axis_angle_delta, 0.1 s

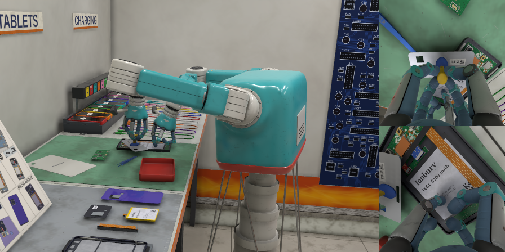R 407 47 820, 35 13 -93, -88 -31 -37, 6, tips 0 0 123, 19 0 91, 0 19 91, -19 0 91. L 455 128 863, 8 -7 -99, 98 16 7, 11, tips 0 13 121, 12 0 121, 0 -11 121, -12 0 121. Base. Camera -283 1464 1303, 35 -90 -25, -93 -38 4

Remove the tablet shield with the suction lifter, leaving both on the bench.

right position: 0.0 -0.2 -1.3; rotation: -0.58 0.81 -0.10 1.1; gripper: 1.1; thumb: 0.0 -0.5 0.4; index: 0.0 0.0 0.1; middle: 0.0 0.1 0.0; ring: 0.0 0.0 0.1
left position: -2.1 1.0 -0.1; rotation: 0.00 0.06 1.00 9.5; gripper: 0.0; thumb: -0.1 -3.1 -2.7; index: -3.8 0.3 -3.6; middle: -0.2 3.7 -3.3; ring: 4.0 0.2 -4.8
